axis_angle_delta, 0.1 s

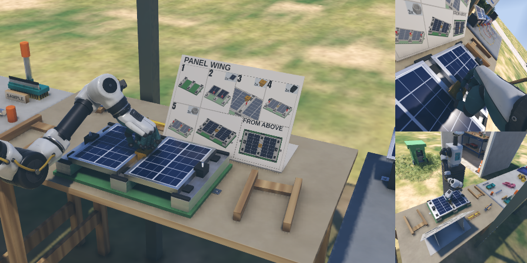R 550 -400 74, 0 0 -100, 27 -96 0, 6, tips 18 31 107, 18 61 108, 6 44 63, -10 40 57, -22 41 51. Base. Camera -528 -1087 811, 80 38 -47, 44 -90 2

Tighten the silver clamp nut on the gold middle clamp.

position: 0.1 0.0 -0.1; rotation: 0.00 0.00 1.00 21.5; gripper: 0.9; thumb: 0.0 -0.2 0.0; index: 0.0 0.3 0.0; middle: 0.0 0.0 0.4; ring: 0.0 0.0 0.2; little: 0.0 -0.1 0.2
base: 0.0 0.0 0.0
